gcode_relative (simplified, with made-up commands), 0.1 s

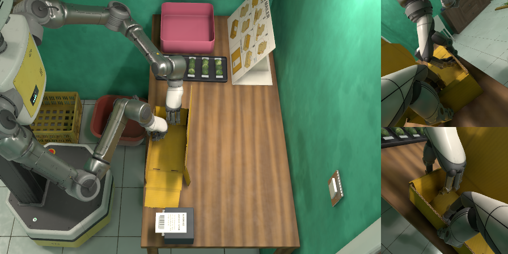R 529 14 839, -28 -2 -96, 94 20 -27, 0, tips 17 41 133, 24 57 134, 6 55 134, -11 50 130. L 608 112 839, 10 -5 -99, 4 100 -5, 36, tips 15 -27 135, 25 -80 136, 6 -80 136, -11 -76 131. Base. Camera 668 -899 2418, 1 52 -85, 100 4 4

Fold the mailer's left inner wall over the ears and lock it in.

T1 G91 G1 X0.2 Y-0.3 Z-0.1 A0.0 B0.0 C0.0 S0.1
T2 G91 G1 X0.1 Y0.4 Z0.9 A-0.5 B-0.2 C0.2 S21.3
